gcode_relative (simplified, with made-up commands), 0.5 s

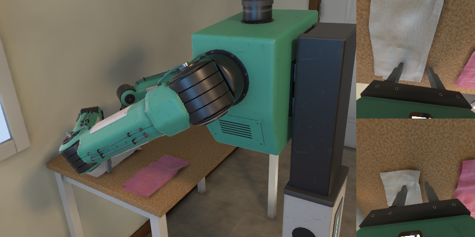R 635 -112 49, 4 -1 -100, -100 4 -5, 47. L 659 47 16, -5 1 -100, -100 4 5, 66. Base. Camera -306 879 779, 52 -74 -43, -83 -55 -8

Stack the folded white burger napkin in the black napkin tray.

T1 G91 G1 X-0.4 Y-0.3 Z-9.0 A0.0 B-1.0 C0.0 S47.4
T2 G91 G1 X-4.8 Y2.7 Z-0.8 A0.0 B0.0 C0.0 S63.7
